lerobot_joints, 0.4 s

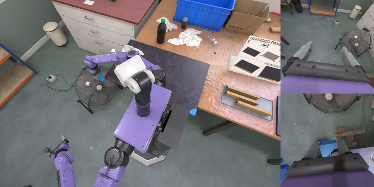R joints 77 32 99 63 46 105 -4, 627 -227 842, 0 0 -100, 3 -100 0, 57. L joints 76 98 82 126 26 28 47, 518 378 905, 82 -14 -56, -16 -99 0, 94. Torso joints 717. Base. Camera -52 184 1823, 23 -38 -90, -89 -46 -4
{"right_j1.pos": 76.6, "right_j2.pos": 31.7, "right_j3.pos": 98.9, "right_j4.pos": 63.2, "right_j5.pos": 45.9, "right_j6.pos": 104.9, "right_j7.pos": -4.0, "right_grip.pos": 61, "left_j1.pos": 76.2, "left_j2.pos": 97.9, "left_j3.pos": 82.4, "left_j4.pos": 126.0, "left_j5.pos": 26.2, "left_j6.pos": 27.8, "left_j7.pos": 47.3, "left_grip.pos": 100, "t1.pos": 717.5, "forward.pos": 0.0, "left.pos": 0.0, "turn_left.pos": 0.0}

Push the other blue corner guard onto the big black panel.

{"right_j1.pos": 76.9, "right_j2.pos": 30.9, "right_j3.pos": 98.8, "right_j4.pos": 62.2, "right_j5.pos": 45.9, "right_j6.pos": 104.8, "right_j7.pos": -4.2, "right_grip.pos": 50, "left_j1.pos": 76.2, "left_j2.pos": 97.9, "left_j3.pos": 82.4, "left_j4.pos": 126.0, "left_j5.pos": 26.2, "left_j6.pos": 27.8, "left_j7.pos": 47.3, "left_grip.pos": 100, "t1.pos": 717.5, "forward.pos": 0.0, "left.pos": 0.0, "turn_left.pos": 0.0}
